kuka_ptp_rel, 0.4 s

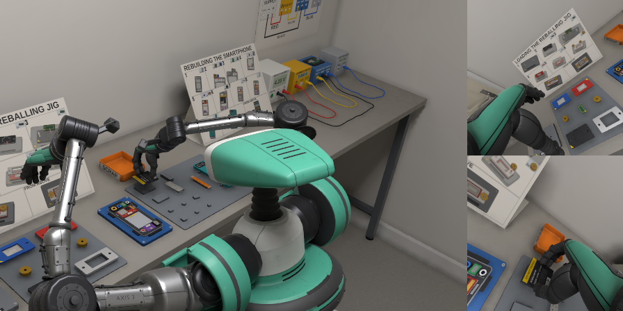R joints 132 39 -115 99 75 -63 69, 625 -131 62, 0 1 -100, 100 -8 0, 38, tips 15 20 124, 24 72 126, 7 74 126, -10 42 57, -22 41 52. L joints 145 74 -85 112 94 -98 38, 457 301 281, 0 0 -100, -100 0 0, 96, tips 15 12 123, 21 -106 124, 4 -106 125, -13 -107 122, -28 -104 102. Torso joints 149. Base. Camera -490 939 1055, 51 -70 -50, -75 -65 12

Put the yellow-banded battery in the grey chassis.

R: PTP_REL {A1 2.17, A2 -10.65, A3 0.30, A4 0.82, A5 2.08, A6 -16.95, A7 30.44}
R: GRIP(23.1)
R: SET_little({little_x -0.6, little_y 1.7, little_z -1.5})
L: PTP_REL {A1 0.00, A2 -0.05, A3 0.01, A4 0.05, A5 0.00, A6 -0.02, A7 0.09}
